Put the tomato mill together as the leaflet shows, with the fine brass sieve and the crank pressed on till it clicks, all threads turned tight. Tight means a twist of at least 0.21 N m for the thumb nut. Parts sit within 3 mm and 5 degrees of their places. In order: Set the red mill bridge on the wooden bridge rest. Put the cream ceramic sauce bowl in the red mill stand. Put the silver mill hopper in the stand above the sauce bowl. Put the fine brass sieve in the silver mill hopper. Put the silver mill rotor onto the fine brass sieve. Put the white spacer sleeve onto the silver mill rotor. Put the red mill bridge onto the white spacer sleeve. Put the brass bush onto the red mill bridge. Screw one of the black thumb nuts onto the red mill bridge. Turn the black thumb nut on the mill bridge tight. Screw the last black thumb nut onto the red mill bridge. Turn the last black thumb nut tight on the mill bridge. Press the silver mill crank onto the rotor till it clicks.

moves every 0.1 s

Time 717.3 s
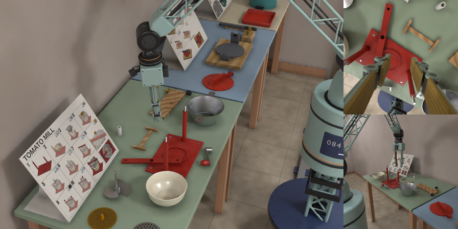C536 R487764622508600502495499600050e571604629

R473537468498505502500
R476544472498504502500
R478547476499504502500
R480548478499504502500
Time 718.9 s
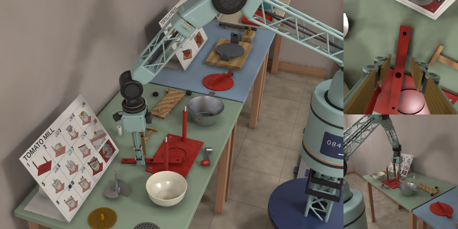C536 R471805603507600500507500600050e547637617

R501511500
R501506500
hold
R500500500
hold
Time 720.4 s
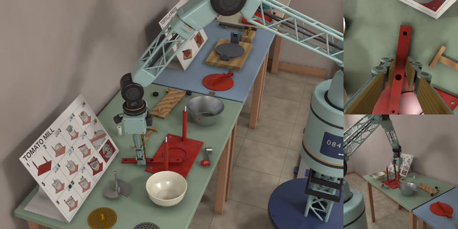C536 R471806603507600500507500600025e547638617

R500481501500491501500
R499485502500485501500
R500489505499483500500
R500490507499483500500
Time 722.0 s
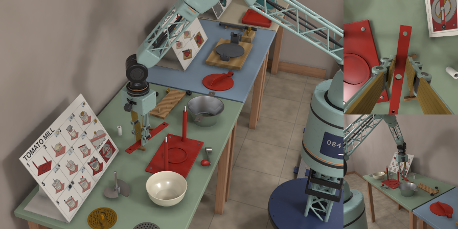C536 R470798623501600501421501561025e551629630

R500501517500482501500
R500502516500483501500
R500505513500487501500
R499510509500492500500
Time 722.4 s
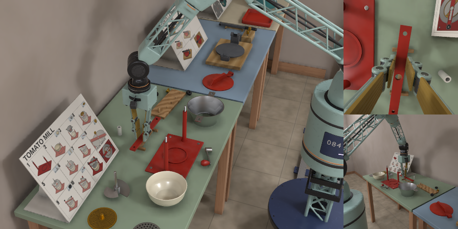C536 R470799630500600500408500540025e551628634

R499514504501496500500
R499515501
R500512500
R500507500
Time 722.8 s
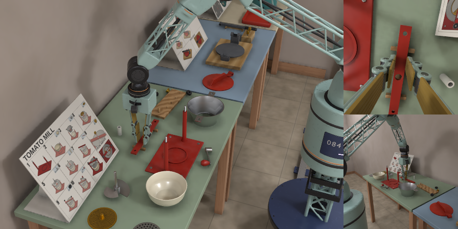C536 R470804631500600501407500537025e548632634

R500503500
hold
R500501500500500500500
hold
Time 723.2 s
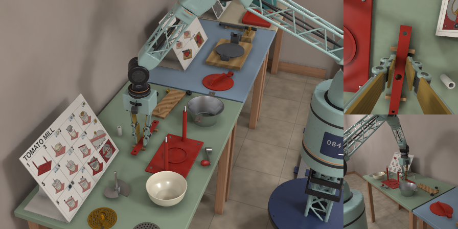C536 R470805631500600500407500537025e548633635

hold
R500501500500500500521
hold
hold
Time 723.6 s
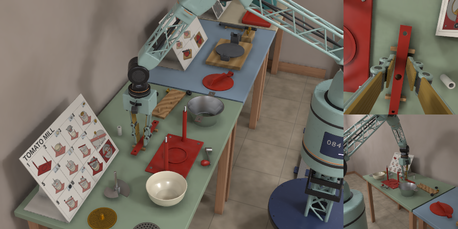C536 R470806631500600500407500537036e548633635

hold
hold
hold
R500489500
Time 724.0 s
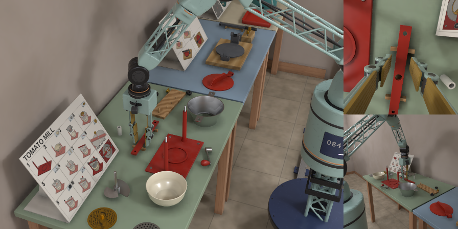C536 R470806631500600500407500537046e548633635

R501476499500500500540
R502461494500500500540
R504454488500500500540
R508453479500500499540
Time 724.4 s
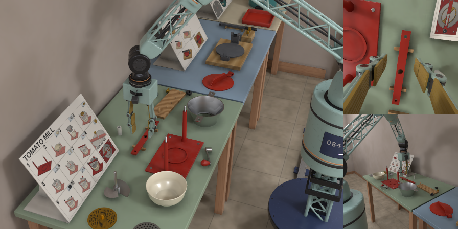C536 R471789628499600500407499537075e554623634

R511454471500500499540
R512458466500500499540
R512457465500500499540
R512456466500499498540
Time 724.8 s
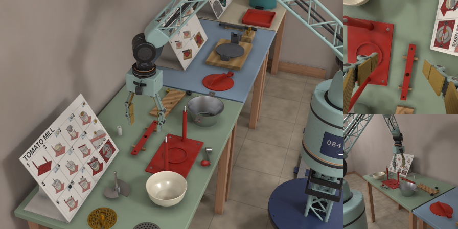C536 R475773616498600500407498537111e565611626

R512458466500499498540
R513462463500500498540
R514469459499500499537
R516482453499496499500
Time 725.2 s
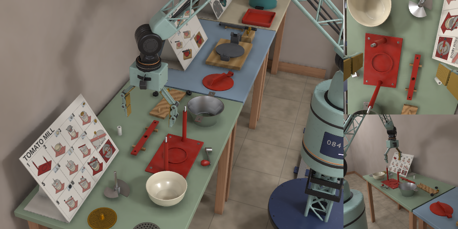C536 R481755598498600500407498536175e575602619

R518494450500492499500
R517505451500488498500
R516512455499485498500
R514524459499484499500
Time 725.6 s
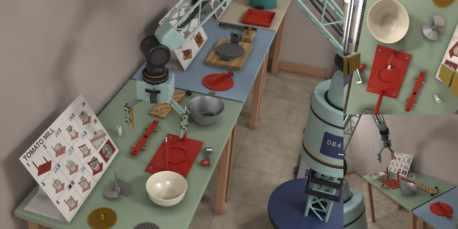C536 R488758578500600501402499518176e578601607

R514535461499485500500
R513542464499487500500
R512541465498487500500
R512541466498487500500
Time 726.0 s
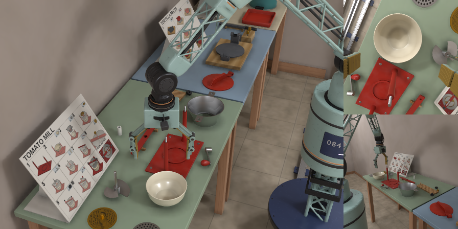C536 R493773564500600501400500500176e574609596

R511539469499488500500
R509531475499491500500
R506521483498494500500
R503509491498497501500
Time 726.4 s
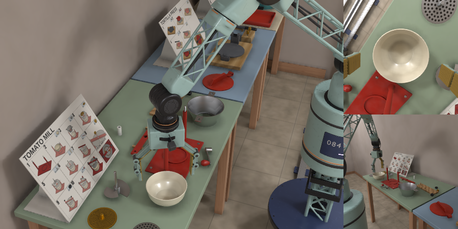C536 R497786553500600501401500485176e571617587

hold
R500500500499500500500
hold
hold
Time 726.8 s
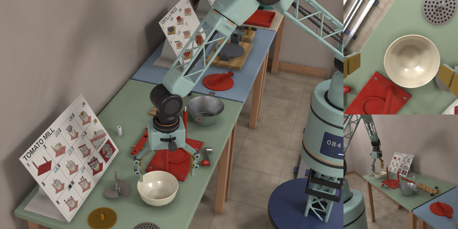C536 R497787553500600500401500485176e571617587

hold
hold
hold
R492500501
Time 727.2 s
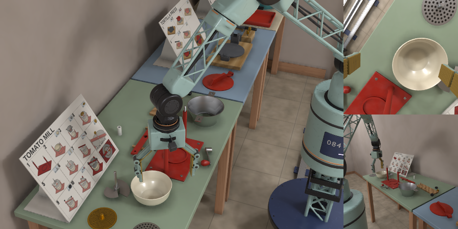C536 R497787553500600500401500485176e571617587

R484500501
R475501502
R471500502
R473500501
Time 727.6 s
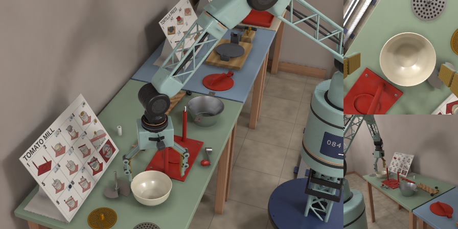C536 R486787554501600500401501485176e566622588

R481501501
R491500501
hold
hold
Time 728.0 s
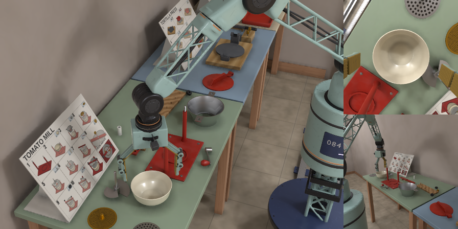C536 R483787554501600500401501485176e564624589

hold
R500508499
R500516499
R500523500
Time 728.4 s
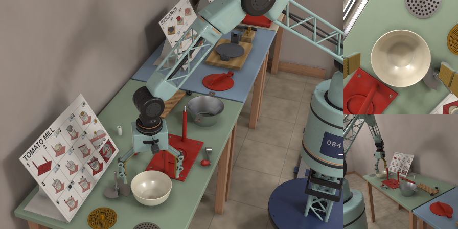C536 R483791554500600500401500485176e563626588

R500522500
R499519500
R500517500
R500514500
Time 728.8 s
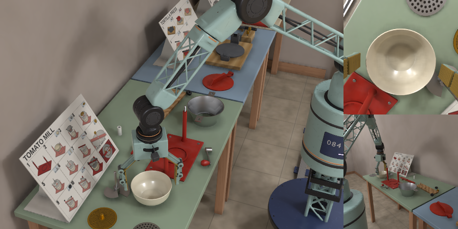C536 R483799554500600500401501485176e560631587

R500510500
R500505500
hold
R500500500
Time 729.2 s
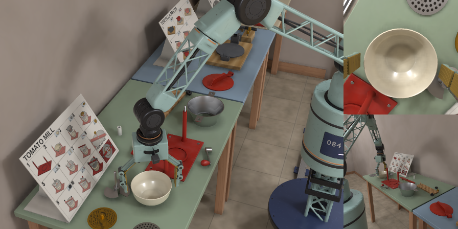C536 R483801554500600500401500485176e559633586

hold
R500501500500500500464
hold
hold
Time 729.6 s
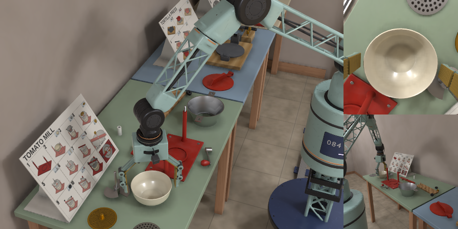C536 R483801554500600500401500485170e559633586

hold
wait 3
R500500500
hold
hold
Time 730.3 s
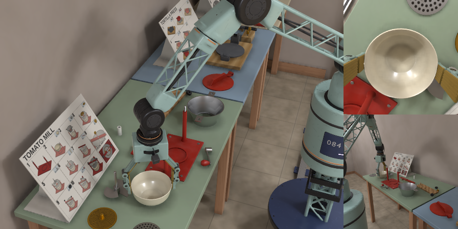C536 R483801554500600500401500485151e559633586

R500490500
R500479501
R502464504500499500500
R503455507
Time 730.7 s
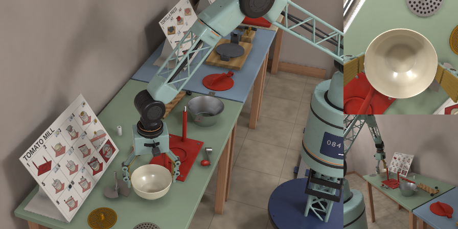C536 R483794554499600500401499485151e562627588

R505449512500499499500
R506447515500498499500
R506447517
R507447518501498499500
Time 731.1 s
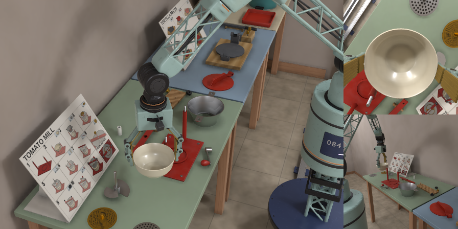C536 R486769561498600499402498482151e571613595

R507447518501498499500
R508448520501497498500
R511457529501496498500
R515470539501495499500
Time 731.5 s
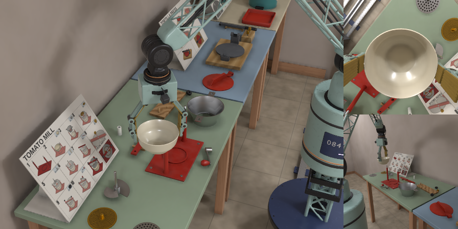C536 R490750571499600500403499477151e581600603

R518485547501494499500
R520494551501494499500
R520500552501494498500
R521501552501494498500
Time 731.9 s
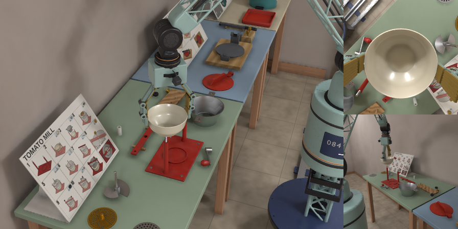C536 R498748593499600499405499468151e588591615

R519510548502494499500
R516522542502495499500
R511537531502496499500
R508548521
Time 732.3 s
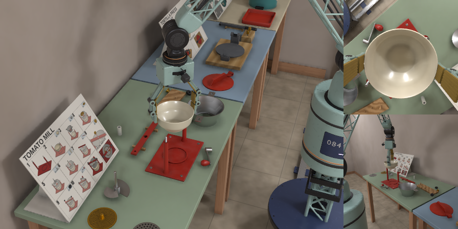C536 R504756607499600499408499462151e588589623

R505554513502498500500
R504554510
R502553505
R501550502
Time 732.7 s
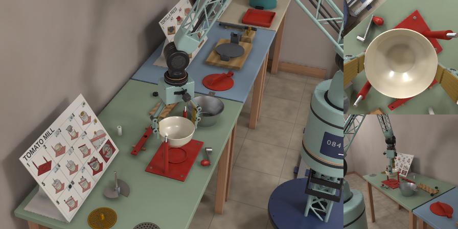C536 R506782612500600500408500460151e576600623

R500540500
R500526500
R501512500
R500503500
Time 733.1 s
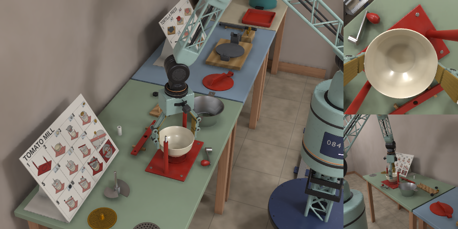C536 R506792612500600501408500460151e568607622

hold
hold
R500505500
R500511500
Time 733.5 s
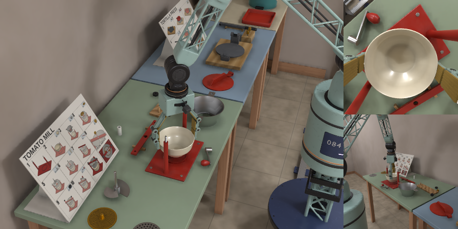C536 R506793612500600501408500460151e568608622

R500513500
R501510500
R500507500
R500506500
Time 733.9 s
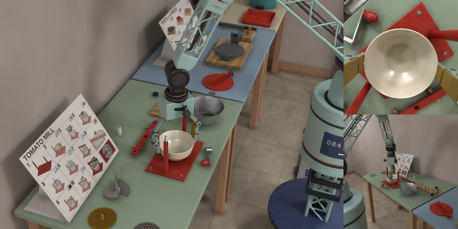C536 R506798612500600501408500460151e565611621

R500504500
R500504500
hold
hold
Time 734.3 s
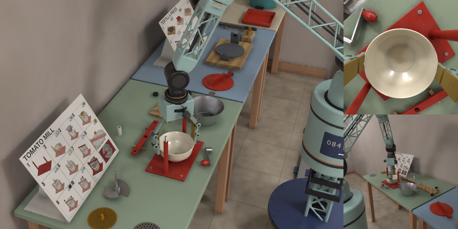C536 R506799612500600501408500460151e564612621

hold
R500500500499500500519
R500500500
hold
hold
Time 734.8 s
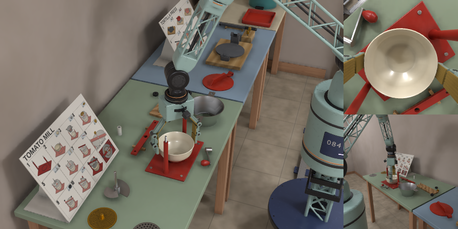C536 R506799612500600500408500460165e564612621

hold
hold
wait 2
R500489500
R500476500500500500506
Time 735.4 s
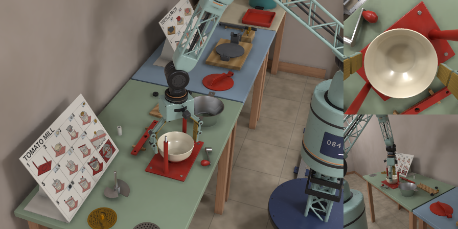C536 R506798612500600500408500460170e565611622

R502461503500504500500
R504453507500508499500
R507448514500510499500
R510449519500511499500
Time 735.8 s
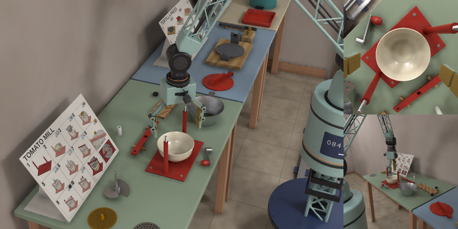C536 R508779615499600500405499469176e577599625

R512451523500510499500
R513454526501510499500
R516460532501512498500
R520469538501513498500
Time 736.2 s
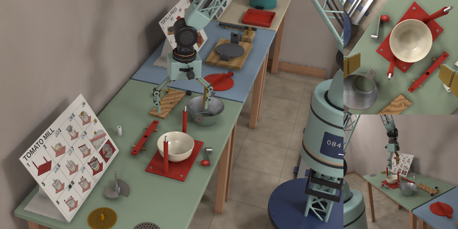C536 R514760626498600500401498485176e591586633

R523483545500512498500
R525496548500511499500
R524510548501512499500
R524519546502512498500
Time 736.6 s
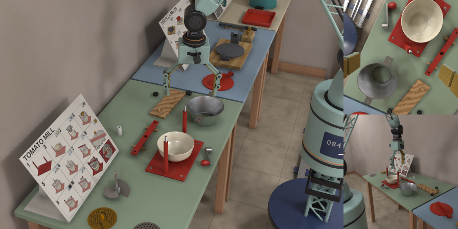C536 R522756643498600498400498500176e599580644

R522528543502511498500
R521533541501510499500
R520536538501510499500
R520538537502510499500
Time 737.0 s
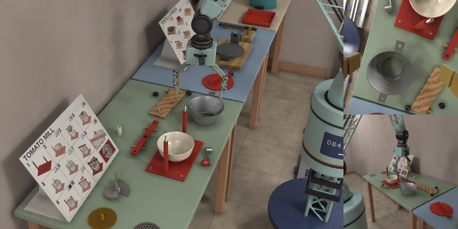C536 R532768660499600498401499516176e594584655

R519537536502510499500
R518534534502510500500
R514528527502508500500
R509519518502505500500
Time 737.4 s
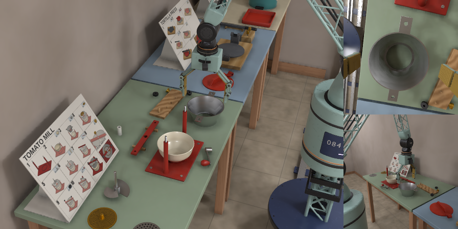C536 R540784676499600498405500531176e587591666

R505509509
hold
R500500500
hold
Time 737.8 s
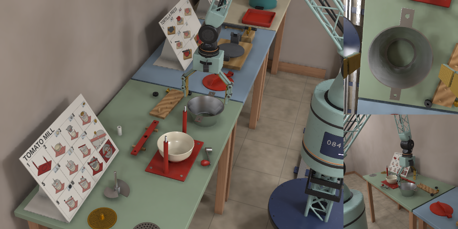C536 R541786678500600500406500533176e586593667

R500502500
R500508500500501500500
R500515500
R500517500
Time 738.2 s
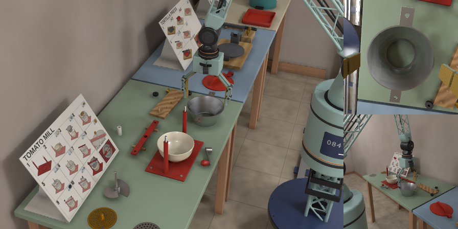C536 R541789678500600500406500534176e583595668

R501514499
R500511500
R500510500
R500509500
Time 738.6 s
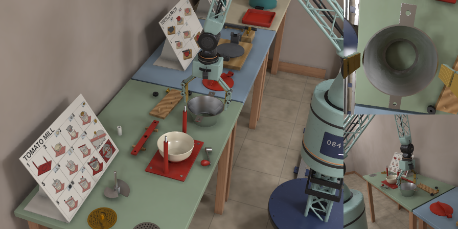C536 R541794678500600500406500534176e579599669

R500508500
R500509500
R500510500
R500507500
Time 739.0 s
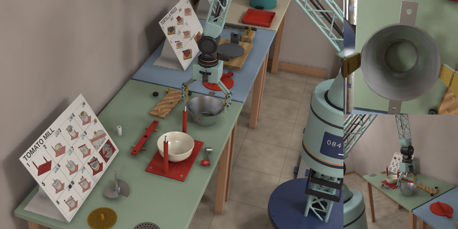C536 R541799678500600500406500534176e576602669

hold
hold
hold
R500500500500500500484
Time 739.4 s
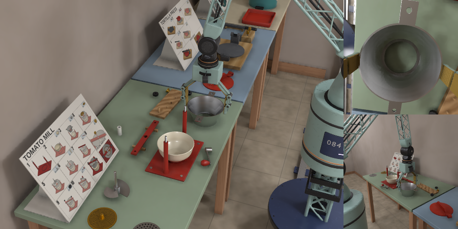C536 R541799678500600500406500534176e576602669

hold
hold
hold
hold
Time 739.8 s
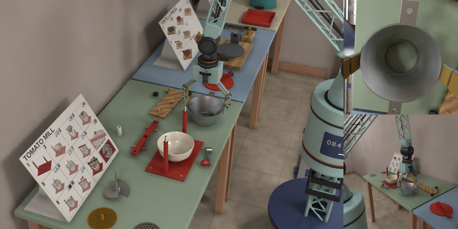C536 R541799678500600500406500534171e576602669

hold
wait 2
R500492500
R500481500
R499468497
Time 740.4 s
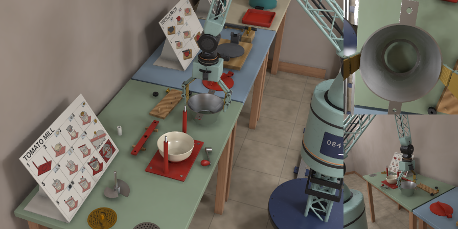C536 R541794678500600500406500534171e578599669

R496460493
R493454486
R490453481
R489453478
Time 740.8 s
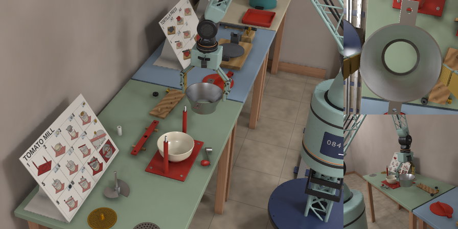C536 R538775672500600500406499534171e591588662

R488454477
R486454475
R485456473
R484459471499501500500
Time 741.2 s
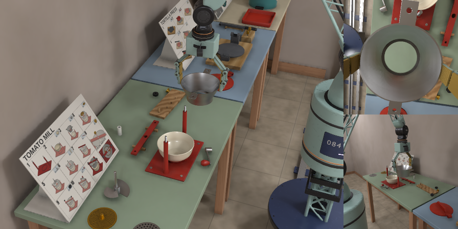C536 R533759663500600501406499534171e603579653

R484463468
R481471463
R478480458
R475491455
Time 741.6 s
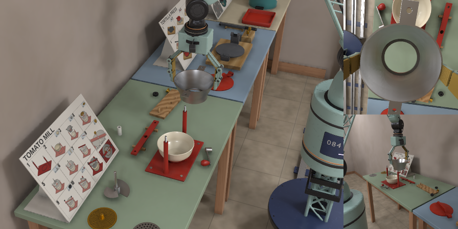C536 R524745645500600501406500535171e607576644

R475497454498501500500
R475501453
R475503453
R477512456
